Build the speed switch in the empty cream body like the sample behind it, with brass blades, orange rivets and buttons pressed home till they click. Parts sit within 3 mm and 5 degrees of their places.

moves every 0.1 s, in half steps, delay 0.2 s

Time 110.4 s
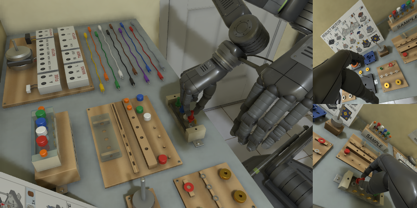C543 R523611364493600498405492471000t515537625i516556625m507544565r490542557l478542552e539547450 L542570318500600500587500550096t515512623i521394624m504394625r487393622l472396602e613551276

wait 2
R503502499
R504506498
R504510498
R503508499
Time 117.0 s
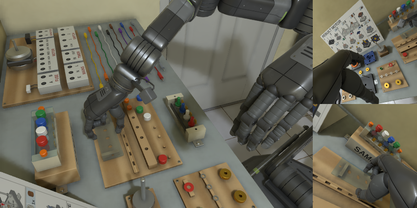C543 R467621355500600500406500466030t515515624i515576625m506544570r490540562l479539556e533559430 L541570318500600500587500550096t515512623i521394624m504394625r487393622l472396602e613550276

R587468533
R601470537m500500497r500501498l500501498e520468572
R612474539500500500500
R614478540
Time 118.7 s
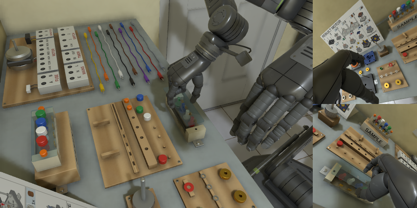C543 R517612374500600500406499466030t515515625i515576625m506544565r490542557l478541552e543550462 L541570318500600500587500550096t515512623i521394624m504394625r487393622l472396602e613551276

R512502496501500498500
R512502496
R510504499
R507506500
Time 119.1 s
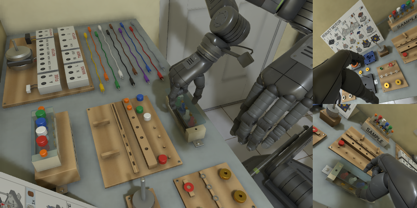C543 R518612374500600500406500466030t515515625i515576625m506544565r490542557l478541552e543550461 L542569318500600500587500550096t515512623i521394624m504394625r487393622l472396602e613550276

R503508502
R502508501
R503508499
R503508499
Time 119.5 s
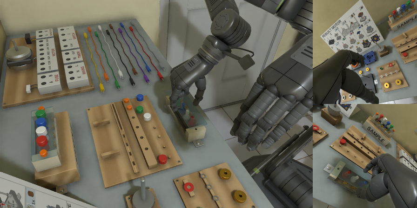C543 R519614374500600500406500466030t515515625i515576625m506544565r490542557l478541552e542550461 L542569318500600500587500550096t515512623i521394624m504394625r487393622l472396602e613550276

R503510499
R503510499500502500500
R503508499
R503506499500500500500
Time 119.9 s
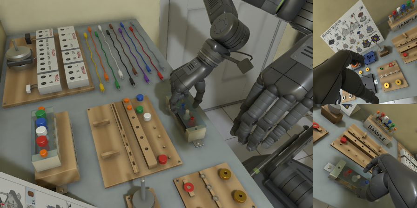C543 R519616374501600500406501466030t515515625i515576625m506544565r490542557l478541552e542551460 L542569318500600500587500550096t515512623i521394624m504394625r487393622l472396602e613550276

R503504499
R503502499
hold
hold
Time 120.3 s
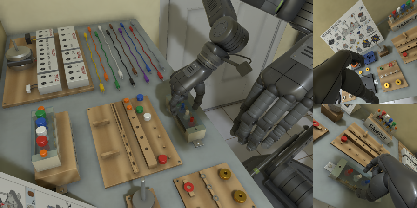C543 R519618374501600500406501466030t515515625i515576625m506544565r490542557l478541552e542552460 L542570318500600500587500550096t515512623i521394624m504394625r487393622l472396602e613550276

hold
Rt501504500i500496500
Rt500499500i500499500
Ri500501500
Rt500498500i500502500
Rt500498500i500502500
Rt500497500i500503500
Rt500496500i500506500m500500504r500499502l500500502
Rm500500506r500499504l500500503
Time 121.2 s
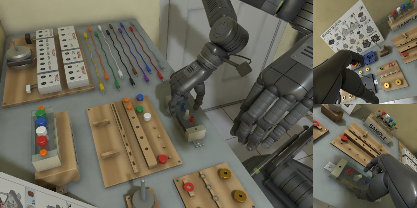C543 R519618374501600500406501466033t515513625i515578626m506544565r490542557l478541552e541552460 L542570318500600500587500550096t515512623i521394624m504394625r487393622l472396602e613550276

Rm500499507l500499503
Rm500500505l501497504
R503490499m500500504r500500502l501498504
R503478499r500500502l501499504
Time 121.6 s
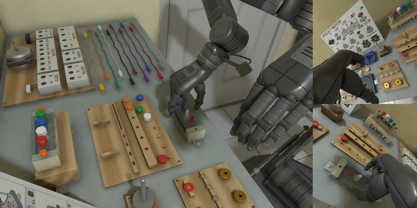C543 R519618374501600500406501466039t515509625i515584626m506543571r490541561l478541555e541552460 L542570318500600500587500550096t515512623i521394624m504394625r487393622l472396602e613550276

R503466499r500500502l500500502
R502458501r500500502
R502464501r500500502l500500501
hold
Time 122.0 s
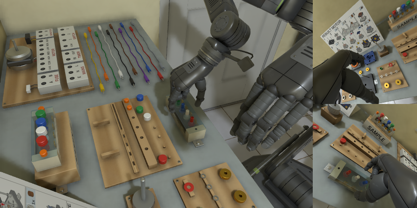C543 R519614374501600500406501466040t515509625i515584626m506544574r490541563l479539559e542551461 L542570318500600500587500550096t515512623i521394624m504394625r487393622l472396602e613550276

hold
Rr500499501
hold
R501496498t500502500i500498500
R492494502t500507500i500493500
R479492508t500511500i500489500
